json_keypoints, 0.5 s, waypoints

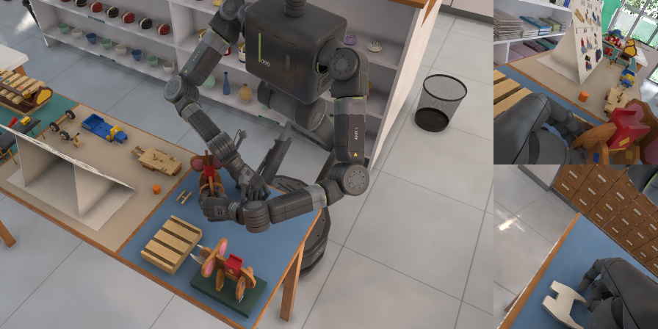R 324 130 1, 0 0 -100, -21 98 0, 35, tips 15 12 111, 15 81 112, 6 43 74, -10 40 66, -21 39 59. L 452 73 78, -51 -68 -53, -80 60 0, 4, tips 15 -36 124, 24 -55 126, 6 -56 125, -10 -40 63, -21 -39 57. Base. Camera 994 720 1149, -49 -45 -74, -67 74 0
{"right": {"points": [324.2, 129.8, 121.4, 330.1, 103.3, 1.3, 318.8, 156.8, 1.4], "thumb": [15.1, 12.4, 111.0], "index": [15.2, 80.8, 112.0], "middle": [6.3, 43.5, 74.1], "ring": [-9.6, 40.4, 66.4], "little": [-21.4, 38.6, 59.4]}, "left": {"points": [512.4, 154.3, 141.7, 442.2, 80.0, 77.9, 461.4, 65.7, 77.8], "thumb": [14.8, -36.4, 124.5], "index": [24.2, -55.0, 125.8], "middle": [5.7, -55.7, 125.1], "ring": [-10.0, -40.4, 63.4], "little": [-21.0, -39.5, 57.1]}, "base": [0.0, 0.0, 0.000]}

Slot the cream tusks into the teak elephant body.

{"right": {"points": [324.8, 129.7, 119.9, 329.8, 106.2, -0.1, 319.8, 152.9, -0.1], "thumb": [16.1, 17.5, 107.0], "index": [16.2, 75.5, 107.7], "middle": [6.3, 43.4, 74.5], "ring": [-10.1, 40.4, 66.2], "little": [-21.2, 38.4, 59.5]}, "left": {"points": [512.7, 154.6, 141.9, 444.0, 79.1, 78.1, 460.0, 67.2, 78.0], "thumb": [16.9, -54.7, 117.9], "index": [22.0, -45.6, 122.1], "middle": [5.3, -49.3, 121.9], "ring": [-9.9, -40.8, 58.2], "little": [-20.7, -39.5, 53.7]}}
